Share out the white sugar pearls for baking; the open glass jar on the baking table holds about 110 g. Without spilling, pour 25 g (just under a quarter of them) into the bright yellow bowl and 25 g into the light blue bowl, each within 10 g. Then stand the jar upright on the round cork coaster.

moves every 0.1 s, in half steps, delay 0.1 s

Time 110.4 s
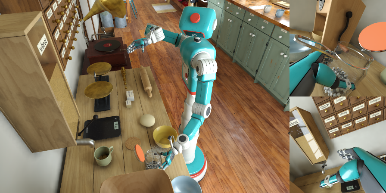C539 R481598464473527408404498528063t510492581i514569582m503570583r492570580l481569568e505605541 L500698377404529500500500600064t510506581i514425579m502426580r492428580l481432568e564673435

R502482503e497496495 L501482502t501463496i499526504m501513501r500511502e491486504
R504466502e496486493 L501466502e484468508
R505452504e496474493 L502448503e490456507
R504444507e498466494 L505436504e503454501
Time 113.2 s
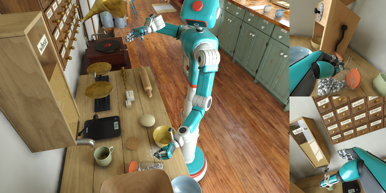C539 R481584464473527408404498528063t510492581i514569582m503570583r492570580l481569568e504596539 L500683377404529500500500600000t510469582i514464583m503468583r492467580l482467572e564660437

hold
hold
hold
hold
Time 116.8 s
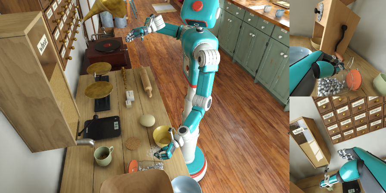C539 R481584464473527408404498528063t510492581i514569582m503570583r492570580l481569568e504596539 L500683377404529500500500600000t510469582i514464583m503468583r492467580l482467572e564660437

hold
hold
hold
hold
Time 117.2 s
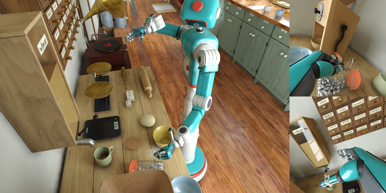C539 R481584464473527408404498528063t510492581i514569582m503570583r492570580l481569568e504596539 L500683377404529500500500600000t510469582i514464583m503468583r492467580l482467572e564660437

hold
hold
hold
hold
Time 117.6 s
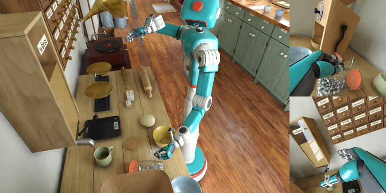C539 R481584464473527408404498528063t510492581i514569582m503570583r492570580l481569568e504596539 L500683377404529500500500600000t510469582i514464583m503468583r492467580l482467572e564660437

hold
hold
hold
L497492502499502491500t500501500i500500499m500497500r499496501l499496501
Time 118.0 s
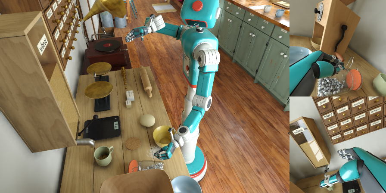C539 R481584464473527408404498528063t510492581i514569582m503570583r492570580l481569568e504596539 L500683377404529500500500600000t510469582i514464583m503468583r492467580l482467572e564660437

L492486503497502481500t498520502i501482501m499478502r498478503l496481501
L491482501499502472500t498539498i502463496m499459497r499462499l498464494
L490480499500502467500t498544493i499463494m500461494r500460493l501463488
L489480498498502463500t499532492i499475492r502474492l503478490
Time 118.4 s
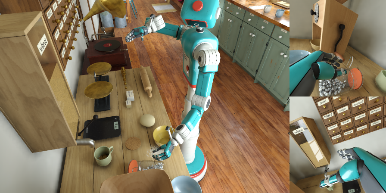C539 R482584464473527408404498528063t510492581i514569582m503570583r492570580l481569568e504596539 L499681377408540501501501600030t509486584i515446584m502447585r490447583l478448573e561660438

L489480498497502462500i499488495m501488495l503491494
L489478498497502462500t502506497i500495497r501495497l501495496
L490478499498502463500t502502499
L490478499498504463500
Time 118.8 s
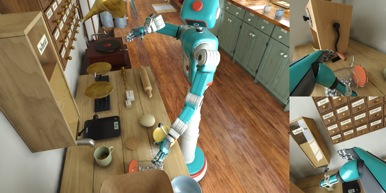C539 R481584464473527408404498528063t510492581i514569582m503570583r492570580l481569568e504596539 L496678376422563502503502600064t508518576i514421577m503421577r492421575l481424562e553659439

L487478499497504462500e473480477
L487478499497502462500
L487480499498502463500
L487480499498502463500
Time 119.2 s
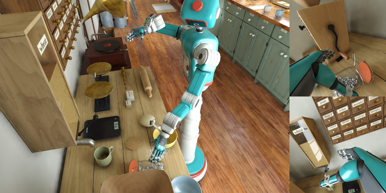C539 R481584464473527408404498528063t510492581i514569582m503570583r492570580l481569568e504596539 L494674375442582501506502600064t510518576i514420576m503420577r492419574l481422560e547655435

L487478499498504463500
L486478500499504462500
L486480500498502463500
L487480501498502463500
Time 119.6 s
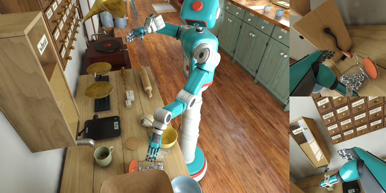C539 R481584464473527408404498528063t510492581i514569582m503570583r492570580l481569568e504596539 L491671374467594501509502600064t510518576i514420576m503420577r492419574l481422560e541649431

L488480500499504465500
L490482499498504468500
L491484501498502471500
L492486503498502475500
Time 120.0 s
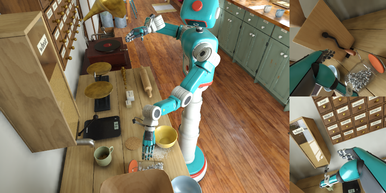C539 R481584464473527408404498528063t510492581i514569582m503570583r492570580l481569568e504596539 L489668374492600500511501599064t510518576i514420576m503420577r492419574l481422560e534641427

L495488503500502481500
L499492503501500490500
hold
hold
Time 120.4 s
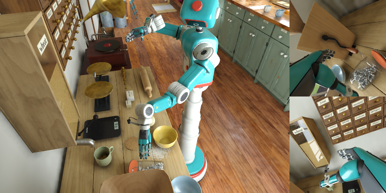C539 R481584464473527408404498528063t510492581i514569582m503570583r492570580l481569568e504595539 L487666373506600500512500599064t510518576i514420576m503420577r492419574l481422560e530634425

hold
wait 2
L507496507
hold
hold
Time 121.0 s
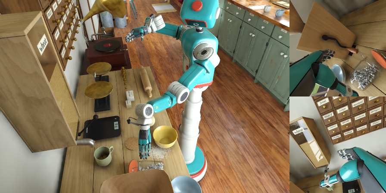C539 R481584464473527408404498528063t510492581i514569582m503570583r492570580l481569568e504595539 L487666373506600500512500599064t510518576i514420576m503420577r492419574l481422560e530634426

hold
hold
R502508503e498516497 L505506504e497504499
R502522503e495532496 L505522504e497520499
R502536503e495546496 L503536505e497536499
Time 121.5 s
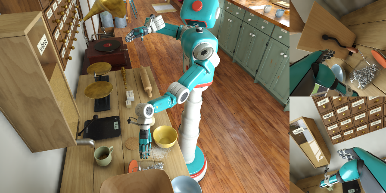C539 R481584464473527408404498528063t510492581i514569582m503570583r492570580l481569568e504596539 L487666373506600500512500599064t510518576i514420576m503420577r492419574l481422560e530635426

R502548503e495556496 L503548505e497544499
R502556503e493560497 L505554504499500498500e499544498
R502548503e493554497 L505546504e497542499
R502540503e496546498 L505538504e496540498
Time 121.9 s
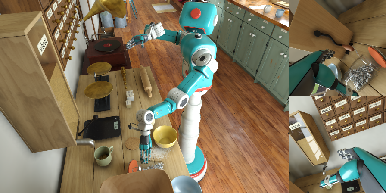C539 R481594464473527408404498528063t510492581i514569582m503570583r492570580l481569568e503607539 L487676374506600500512500599064t510518576i514420576m503420577r492419574l481422560e530644426

R502540503e496546498 L503538505e497540499
R502540503e496546498 L502538503e496540500
R502540503e495548496 L503538505e496544500
R504538502e495546496 L505538504e497544499
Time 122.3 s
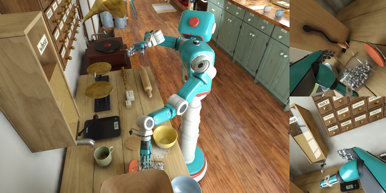C539 R481603464473527408404498528063t510492581i514569582m503570583r492570580l481569568e502617538 L487685374507600499512500599064t510518576i514420576m503420577r492419574l481422560e530654426

R504532502e497542495 L505530504e497542499
R505518504e497530495 L504516502e494530499
Le496510500
hold
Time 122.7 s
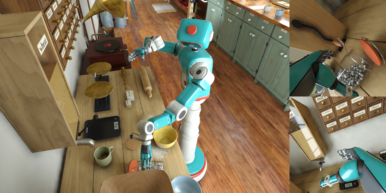C539 R481610464473527408404498528063t510492581i514569582m503570583r492570580l481569568e502625537 L487692374507600499512500599064t510518576i514420576m503420577r492419574l481422560e530664425

hold
hold
hold
L502510503
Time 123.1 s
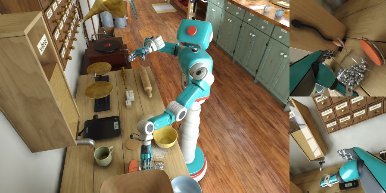C539 R481610464473527408404498528063t510492581i514569582m503570583r492570580l481569568e502625537 L488692374507600499512500599064t510518576i514420576m503420577r492419574l481422560e530664425

L499524503
L499532503499500503500
L501534502
L501532502
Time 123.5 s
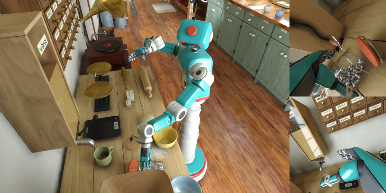C539 R481610464473527408404498528063t510492581i514569582m503570583r492570580l481569568e502625537 L487697373506600499512500599064t510518576i514420576m503420577r492419574l481422560e530664425

L502528503
L503522505
L505518504
L505512504
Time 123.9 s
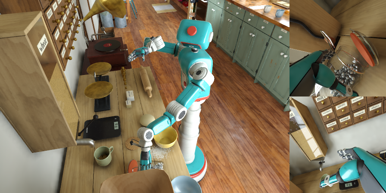C539 R481610464473527408404498528063t510492581i514569582m503570583r492570580l481569568e502625537 L486703373506600499512500599064t510518576i514420576m503420577r492419574l481422560e530663425

L505508504
hold
hold
hold
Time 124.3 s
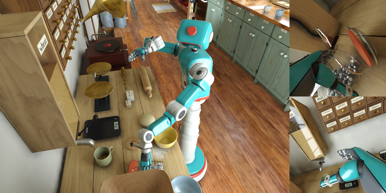C539 R481610464473527408404498528063t510492581i514569582m503570583r492570580l481569568e502625537 L486705373506600499512500599064t510518576i514420576m503420577r492419574l481422560e529662425

hold
L506498506t500497501i500504503m500505503r500505503l500505504
Lt500494502
Lt500495502i500505503m500505503r500505503
Li499500500m500500499r500505503l500505503
Lt500495502i499506502m500503500r500506503l500504503
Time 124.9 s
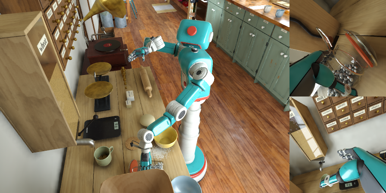C539 R481610464473527408404498528063t510492581i514569582m503570583r492570580l481569568e502625537 L486705373505600499512500599064t510514578i515423578m503423580r492424577l481427564e529662425

Lt501480505i499515504m500509501r500504501
Lt503463503i500524505m500513503r500507502
Lt503458500i500525504m500513502r500507502l500502501
Lt503458499i500526504m500514502l500502502
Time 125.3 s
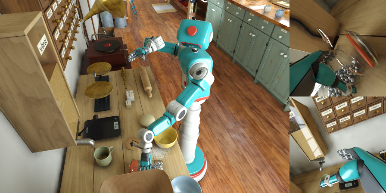C539 R482610464473527408404498528063t510492581i514569582m503570583r492570580l481569568e502625537 L486705373505600499512500599064t510510580i514426579m503426580r492427578l481430567e529662425

Lt502457498i499527504m500515502
Lr500507502
Lt501457497i500527504l500503502
hold
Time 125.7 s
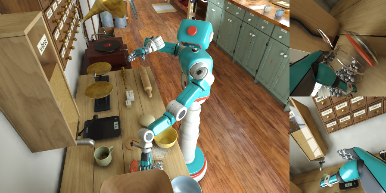C539 R481610464473527408404498528063t510492581i514569582m503570583r492570580l481569568e501625537 L487705373505600499512500599064t511510580i514426579m502426580r492427579l481431567e529662425

hold
hold
L506498506500500504500t500457497l501503501
L508494505502500511500
L511490502503500515500t499458497r501507502l501502501
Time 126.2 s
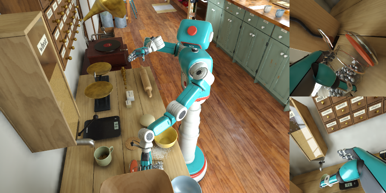C539 R481610464473527408404498528063t510492581i514569582m503570583r492570580l481569568e502625537 L487705373503600500512500599064t511509581i515426580m502426580r491427579l481432568e530663425

L516484502502500518500t498458497l500499500
L517480504501500521500
L515480505501500523500t497459497m502516502r502508502l501502501
L512480504501500521500l501504502
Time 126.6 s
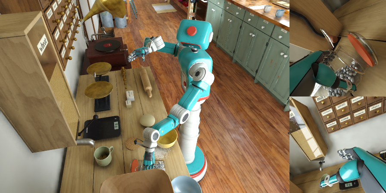C539 R481610464473527408404498528063t510492581i514569582m503570583r492570580l481569568e502625537 L488702373490599502512500599064t511508581i516426580m502426580r491427579l481430567e535670426

L509482503502500518500
L507486503501500513500
L505488504500500512500r501509502l500502501
hold
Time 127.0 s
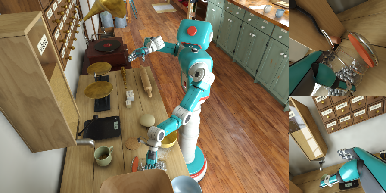C539 R481610464473527408404498528063t510492581i514569582m503570583r492570580l481569568e502625538 L489700373479598503512500599064t509508581i516427580m503426581r492427579l482431567e538674428

hold
hold
hold
hold
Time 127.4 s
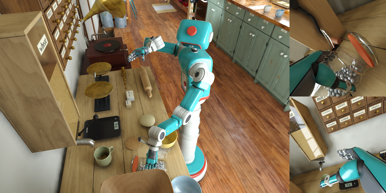C539 R481610464473527408404498528063t510492581i514569582m503570583r492570580l481569568e502625538 L489700373476597503512500599064t509508581i516427580m503426581r492427579l481431567e538674428

hold
L503496501t500460497i497526503
hold
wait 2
L503494505500500507500
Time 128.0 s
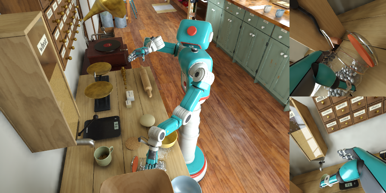C539 R481610464473527408404498528063t510492581i514569582m503570583r492570580l481569568e502625538 L489700373477597503512500599064t510508581i515427580m503426581r492427579l481431567e538674428

L506490506501500513500
L506484506501500521500
L506482506503500527500
L505482508503500531500
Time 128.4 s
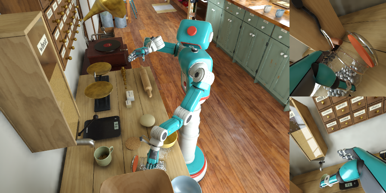C539 R481610464473527408404498528063t510492581i514569582m503570583r492570580l481569568e502625538 L489698373468595504512500599064t510508581i515427580m502426581r492427579l481431567e540676429

L505482508503500531500
L505484508503500531500t500461498i497526503m502516501l501503501
L507486507502500532500
L510486508503500534500
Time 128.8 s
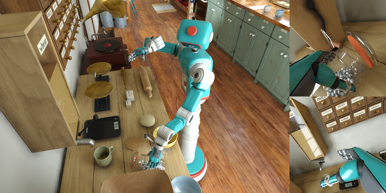C539 R481610464473527408404498528063t510492581i514569582m503570583r492570580l481569568e502625538 L490695374448585506512500599064t509508581i515427580m502426581r492427579l481431567e543679431

L512488507505500533500
L513490506503500531500
L517492504503500531500
L523494502505500533500t502462498r502510502l499503502
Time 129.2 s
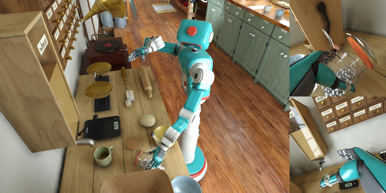C539 R481610464473527408404498528063t510492581i514569582m503570583r492570580l481569568e502625538 L491693375430571508512500599064t508508581i514427580m502426581r491427579l482431567e547682434

L527496501505500533500
L529500500502500532500
L529502500503500531500
L528504499505500533500
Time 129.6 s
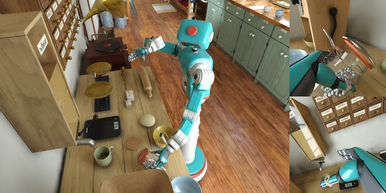C539 R482610464473527408404498528063t510492581i514569582m503570583r492570580l481569568e502625538 L496692375415552510512501599064t509509581i514427580m502426581r491427579l481431567e552685436

L526506500503500531500
L522502500504498524500
L514494500504500517500
L507484503501500509500
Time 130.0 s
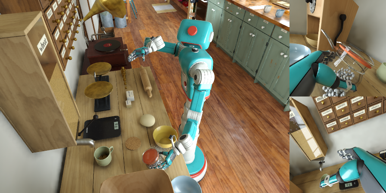C539 R482610464473527408404498528063t510492581i514569582m503570583r492570580l481569568e501625537 L501692374406533510511500599064t511509581i514427580m502427581r492428579l481432568e557687437

L504478502500500504500
L502482503
L502490503t500462498r502509502l502503501
hold
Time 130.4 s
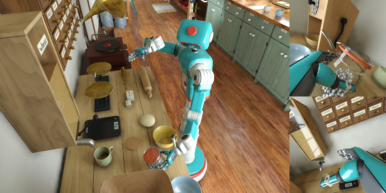C539 R481610464473527408404498528063t510492581i514569582m503570583r492570580l481569568e502625538 L501689374405529511511500599064t509509581i513427580m502427581r492428579l480432568e558687437

hold
hold
hold
hold
